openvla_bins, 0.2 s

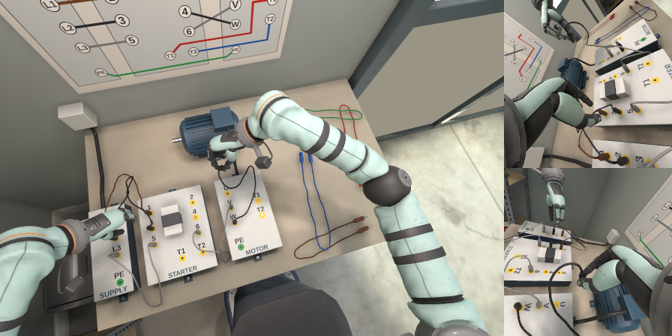R -74 -3 582, -14 63 76, -96 -28 5, 0, tips 12 31 104, 13 49 106, 5 38 52. L -296 137 573, -6 33 94, -67 69 -28, 10, tips 13 -23 104, 13 -55 106, 6 -37 62. Base. Camera 781, 6 -33 -94

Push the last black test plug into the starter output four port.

102 157 125 102 119 128 0 128 128 128 128 128 128 128 128 128 128 128 128 128 128 128 32 128 128 128 128 128 128 128 128 128 128 128 128
